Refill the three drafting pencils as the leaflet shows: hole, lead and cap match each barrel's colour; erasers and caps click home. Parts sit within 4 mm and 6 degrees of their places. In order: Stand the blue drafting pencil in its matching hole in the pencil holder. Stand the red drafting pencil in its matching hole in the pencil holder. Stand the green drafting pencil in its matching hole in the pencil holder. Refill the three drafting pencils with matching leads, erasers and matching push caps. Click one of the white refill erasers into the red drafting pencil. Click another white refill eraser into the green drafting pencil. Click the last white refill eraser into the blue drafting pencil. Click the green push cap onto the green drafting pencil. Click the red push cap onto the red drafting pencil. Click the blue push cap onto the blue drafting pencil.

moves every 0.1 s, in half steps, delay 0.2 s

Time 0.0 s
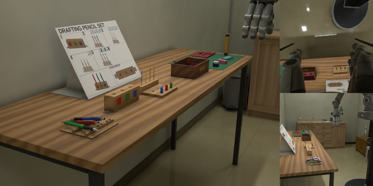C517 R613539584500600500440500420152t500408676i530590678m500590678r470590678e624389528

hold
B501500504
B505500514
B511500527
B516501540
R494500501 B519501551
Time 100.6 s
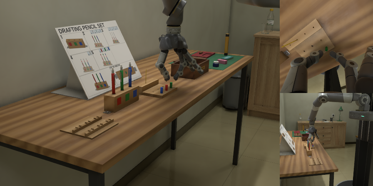C517 R532588606500600499591500541019t500478676i530624658m500520678r470625657e511457533

hold
hold
hold
hold
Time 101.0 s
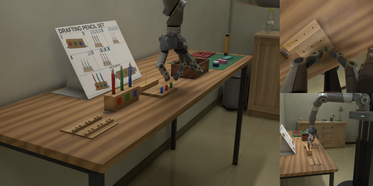C517 R532588607500600500591500541019t500478676i530624657m500520678r470625657e511457533

R500502500
R500506500
R500514500
R500520500
R500524500
R500524498
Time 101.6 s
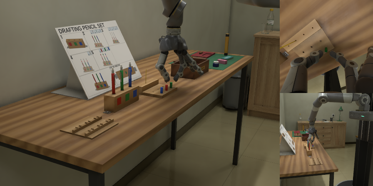C517 R532591607500600500591500541019t500478676i530624657m500520678r470625657e511459533

R500518498
R500508500
R500504500
hold
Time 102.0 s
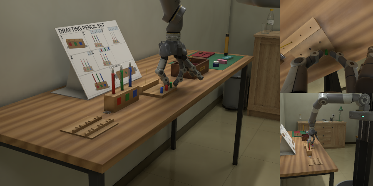C517 R532595607500600500591500541019t500478676i530624657m500520678r470625657e511462534

R500500500
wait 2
Rt500504500m500495500
hold
Rt500504500m500495500
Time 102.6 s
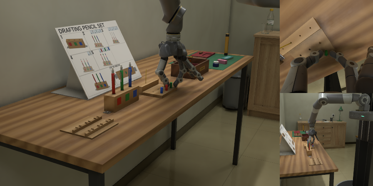C517 R532595607500600500591500541017t500479676i530624657m500519678r470625657e512462534

Rt500504500m500495500
Rt500504500m500495500
Rt500501500m500498500
Rt500502499i500499501m500495498r500499501
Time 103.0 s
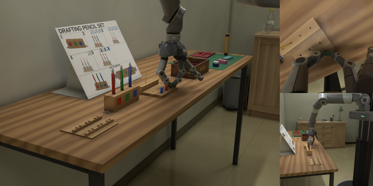C517 R532595607500600500591500541008t500483676i530624657m500514679r470625657e512462534

Rt500504498i500493506m500491496r500496504
Rt500506497m500490495r500491508
Rt500507498i500492506m500489496r500491507
Ri500492506m500490496r500492506
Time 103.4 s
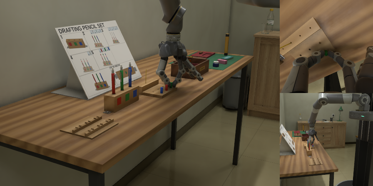C517 R532595607500600500591500541006t500483675i530620661m500513678r470621660e512462534

Ri500492506r500492506
R500496500i500492505r500492505
R500492500i500492505r500492505
R497478497i500492505r500494504
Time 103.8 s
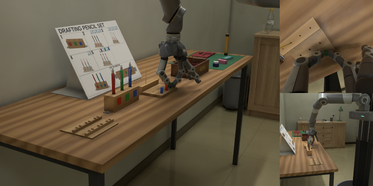C517 R532595607500600500591500541006t500484676i530610668m500513678r470610669e512462534

R494456493i500492505r500493504
R481436479i500492504
R463422459r500497501
R442416441i500496502r500497501
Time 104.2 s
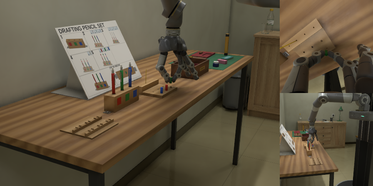C517 R530586604500600500591500541006t500484676i530600674m500513678r470601674e509454531

R429414425i500496501r500497501
R425414418i500497501r500496502e461430402
R423418416r500496502
R421432417
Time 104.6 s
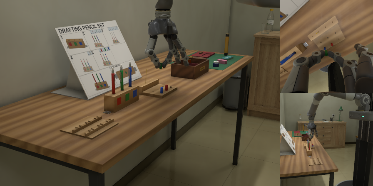C517 R513565587500600501591500541006t500484676i530594676m500513678r470597675e500437512

R421450417
R423470416
R423486416
R428500423
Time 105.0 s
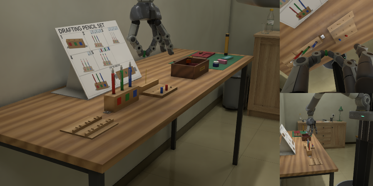C517 R498555571500600501591500541006t500484676i530594676m500513678r470595676e496426491

R437508434
R453512453
R474512473
R489508488
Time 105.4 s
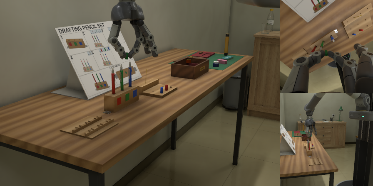C517 R484557555500600500591499541006t500484676i530594676m500513678r470595676e494426479

hold
hold
R502500500
hold
R500500500
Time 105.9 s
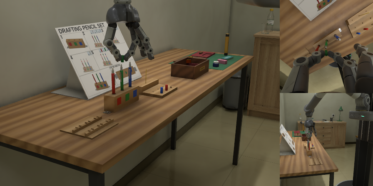C517 R483557554500600500591500541006t500484676i530594676m500513678r470595676e494426478

hold
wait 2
R498502500502500500500t500510496i500502499m500485494r500502499
R497504503506500499500t500513494m500480491r500501499
R495506503511500496500t500514494i500501500m500479491
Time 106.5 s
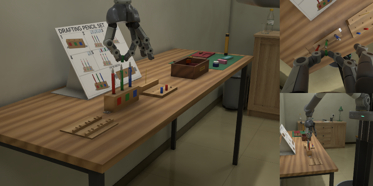C517 R483558555500600500591500541005t500484676i530595676m500513678r470595676e494426478

R493508504513500495500m500479490r500499500
R494510501i500499501
R498510502
R501514504502500500500
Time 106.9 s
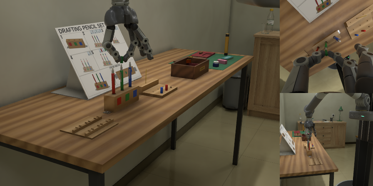C517 R481559555503600508591495541004t500485675i530596676m500512678r470595676e492430473

R500518502
R500518498
R500516500
R502514502
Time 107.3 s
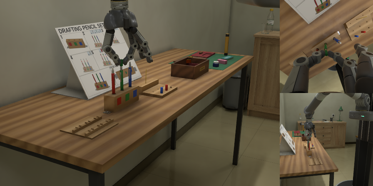C517 R482563556503600508591494541004t500485675i530595676m500512678r470595676e492432474

R503510503
R501510504
R503512503
R503512503
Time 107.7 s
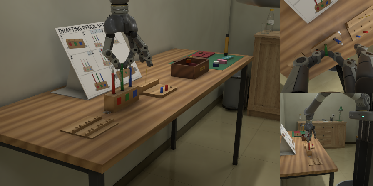C517 R482565556503600509591494541004t500485675i530595676m500512678r470595676e491434475

hold
R500508500498500500500
R500504498
R500496498497500503500
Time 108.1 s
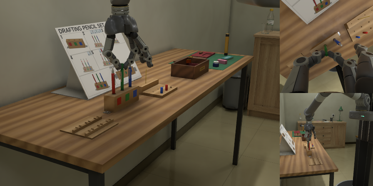C517 R482566557503600509591494541004t500485675i530595676m500512678r470595676e491434476

R502490500495500503500
R502488502495500503500
R500490500
hold
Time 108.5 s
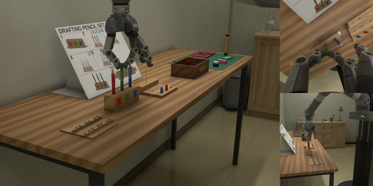C517 R482564557501600506591497541004t500485675i530595676m500512678r470595676e492431478

hold
hold
hold
R500504500
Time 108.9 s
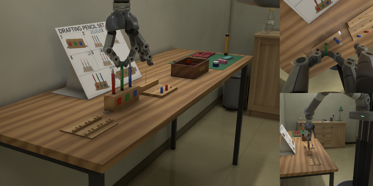C517 R482564557501600505591498541004t500485675i530595676m500512678r470595676e492431478

R500508500
R500510500
R500508500
R500504500
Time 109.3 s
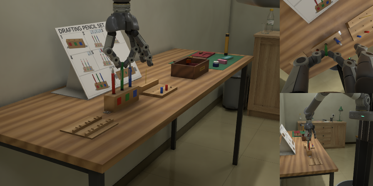C517 R482565557501600505591498541004t500485675i530595676m500512678r470595676e492432479

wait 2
Rt500507497m500489496
Rt500500501m500499500
Rt500498500m500501500
Rt500497500m500502500
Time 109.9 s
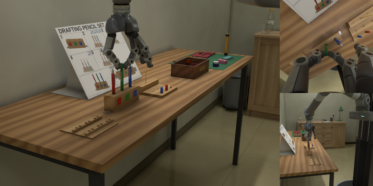C517 R482565557500600505591498541005t500485675i530595676m500513678r470595676e492432479

Rt500496499m500503499
Rt500495500i500508496m500505500r500508496
Ri500517491m500505500r500519490
Ri500522486r500520488
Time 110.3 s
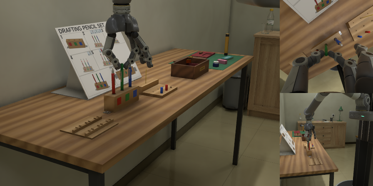C517 R482566557500600505591498541013t500480675i530597676m500517678r470597675e492432479

R500496500i500518487r500517488
R500488500i500511491r500512491
R502470502i500508494r500509493
R505444505e510470488
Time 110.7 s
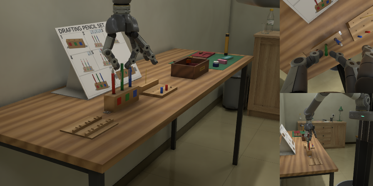C517 R482565557500600505591498541019t500478676i530618662m500520678r470617663e492432479

R518434517i500503498
R538444533498500498500r500502498
R556470551
R570504567496500501500
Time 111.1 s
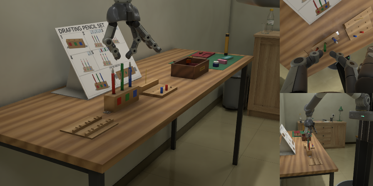C517 R485553559500600505591498541019t500478676i530625657m500520678r470622659e495424479

R579538573i500501499r500503497
R580564575498500500500
R579576573498500500500
R581580573498502500500i500502498
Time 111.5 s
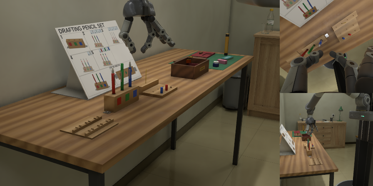C517 R501557574500600503591499541019t500478676i530623658m500520678r470622659e497429497

R579582571
R573584566500500500500
R558576553
R538564535500500502500i500503497
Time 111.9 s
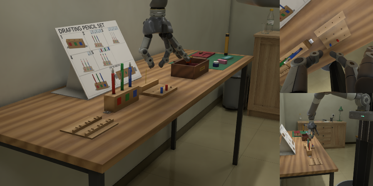C517 R518575590500600500591500541019t500478676i530623659m500520678r470622659e502444518

R518546519
R506526507
R500510500
R500504498
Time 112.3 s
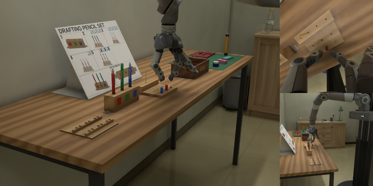C517 R526588597500600499591501541019t500478676i530623659m500520678r470622659e506453526

Re494506493
hold
hold
hold
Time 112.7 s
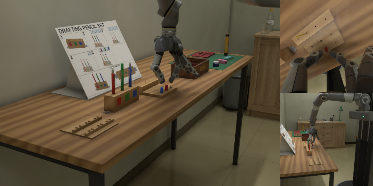C517 R526589597500600500591500541019t500478676i530622659m500520678r470622659e505454526

hold
hold
R500502500
R502506500
R502512500
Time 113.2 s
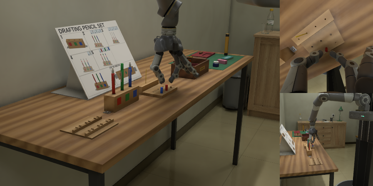C517 R526589597500600500591500541019t500478676i530622659m500520678r470622659e505454526

R500518500
R500522500
R500524500
R500518500
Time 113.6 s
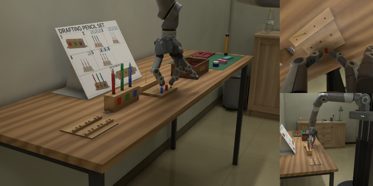C517 R526592597500600500591500541019t500478676i530622659m500520678r470622659e506457527

R500510500
hold
hold
hold
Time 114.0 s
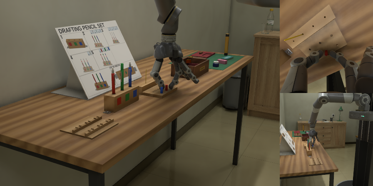C517 R526595597500600500591500541019t500478676i530622659m500520678r470622659e506459527

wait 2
Rt500505500i500502498m500495500r500503498
hold
Rm500495500
Rt500505500m500495500
Rt500504500m500495500
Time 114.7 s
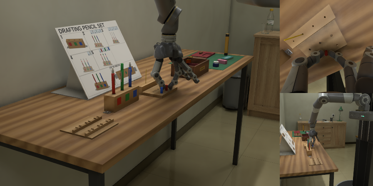C517 R526595597500600500591500541010t500482676i530622660m500516678r470624657e506459527

Rt500501500m500499500
Rt500502499i500502498m500495498r500498502
Rt500505497i500498501m500490495r500493506
Rt500506497i500494505r500493506
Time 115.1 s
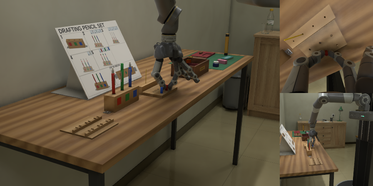C517 R526595597500600500591500541008t500483676i530621660m500514679r470624657e506459527

Rt500507498i500493506m500489496r500492506
R500498500i500494504m500490496r500492506
R500492500i500495503r500492506
R499476496i500495503r500492505
